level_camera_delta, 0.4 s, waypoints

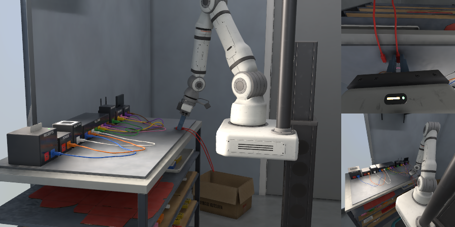R 45 406 1975, -34 94 5, -12 1 -99, 10. Base. Camera 434, 0 17 99, 100 0 0

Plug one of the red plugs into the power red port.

R488410492500500501490 B500500500
